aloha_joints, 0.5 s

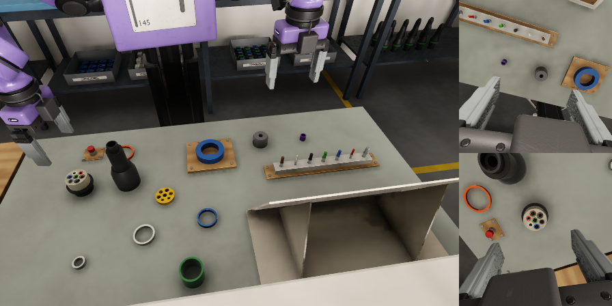R joints 143 33 20 98 -25 -71 -29, 523 -290 177, 0 1 -100, 95 -30 0, 94. L joints 152 5 3 88 15 -77 25, 545 254 269, 0 0 -100, 0 -100 0, 94. Torso joints 736. Base. Camera 1044 -5 601, -67 15 -72, 23 97 -2
[2.660, 0.089, 0.058, 1.533, 0.259, -1.336, 0.436, 1.00, 2.502, 0.578, 0.352, 1.706, -0.444, -1.236, -0.498, 1.00, 0.736, 0.000, 0.000, 0.000]

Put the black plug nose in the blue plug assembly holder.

[2.663, 0.090, 0.058, 1.535, 0.259, -1.337, 0.436, 1.00, 2.256, 0.665, 0.422, 1.698, -0.725, -1.075, -0.919, 1.00, 0.735, 0.000, 0.000, 0.000]
